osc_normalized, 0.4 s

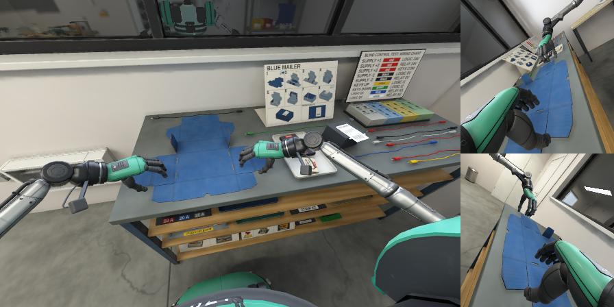R 453 -174 53, 14 31 -94, 39 86 34, 62, tips 15 9 124, 21 85 126, 4 85 125, -12 86 122, -28 88 110. L 457 172 54, 14 -31 -94, -38 86 -34, 62, tips 15 -8 125, 21 -85 126, 4 -85 125, -12 -86 122, -27 -88 110. Base. Head -12 41. Camera 116 -17 497, 68 -15 -72, -20 -98 2

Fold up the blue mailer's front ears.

[0.019, 0.015, -0.162, -0.014, 0.003, -0.014, -0.29, 0.000, 0.000, 0.000, 0.000, 0.000, 0.000, 0.000, 0.000, 0.000, 0.000, 0.000, 0.000, 0.000, 0.000, 0.000, 0.011, -0.002, -0.163, 0.017, 0.010, -0.020, -0.30, 0.000, 0.000, 0.000, 0.000, 0.000, 0.000, 0.000, 0.000, 0.000, 0.000, 0.000, 0.000, 0.000, 0.000, 0.000, 0.000, 0.000, 0.000, 0.000, 0.000]
